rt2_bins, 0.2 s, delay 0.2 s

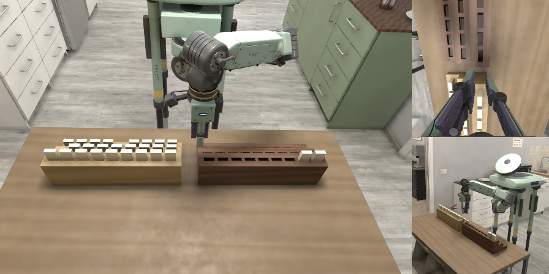R 644 23 199, 0 0 -100, 100 1 0, 18. Base. Camera 1135 -19 742, -67 8 -74, 4 100 7

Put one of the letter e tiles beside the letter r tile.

0 128 91 128 128 128 128 216 128 128 128
